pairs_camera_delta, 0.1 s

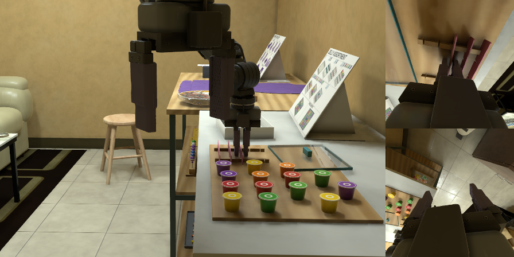R -9 -17 531, -1 97 24, -80 14 -58, 94. L 133 62 1267, 0 97 24, -100 -1 3, 14. Base. Camera 389, 1 -97 -24

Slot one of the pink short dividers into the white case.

L: position x=+0 y=+0 z=+0 grip=-14 | base forward=+0 left=+0 turn_left=+0.0
